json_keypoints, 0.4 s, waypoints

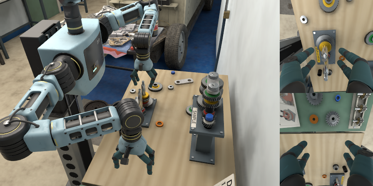R 362 -390 165, 0 0 -100, -100 5 0, 94, tips 19 -56 131, 19 55 131, -19 55 132, -19 -55 131. L 308 91 161, 0 -1 -100, 99 -11 0, 60, tips 18 38 131, 19 -38 131, -19 -38 131, -19 38 131. Base. Camera 507 -869 828, -18 78 -60, 98 19 -5
{"right": {"points": [362.7, -390.5, 285.1, 419.2, -393.2, 164.9, 305.3, -387.6, 165.3], "thumb": [18.6, -55.6, 130.9], "index": [18.6, 54.7, 131.4], "middle": [-18.6, 55.3, 131.6], "ring": [-18.6, -55.0, 131.3]}, "left": {"points": [308.0, 91.6, 281.4, 347.9, 86.5, 161.5, 268.1, 95.5, 161.4], "thumb": [18.3, 38.3, 131.2], "index": [18.6, -38.2, 131.0], "middle": [-18.6, -37.9, 131.0], "ring": [-18.6, 37.9, 131.0]}, "base": [0.0, 0.0, 0.000]}

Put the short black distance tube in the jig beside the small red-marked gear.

{"right": {"points": [362.5, -389.1, 285.0, 419.8, -392.2, 165.0, 305.5, -387.2, 164.9], "thumb": [18.6, -55.4, 130.9], "index": [18.6, 54.6, 131.4], "middle": [-18.6, 55.2, 131.5], "ring": [-18.6, -55.8, 131.2]}, "left": {"points": [364.2, 140.3, 303.8, 394.0, 114.1, 183.9, 333.9, 165.9, 183.8], "thumb": [18.8, 38.4, 131.2], "index": [18.6, -37.8, 131.1], "ring": [-18.6, 37.9, 131.2]}, "base": [0.2, 0.3, 0.000]}
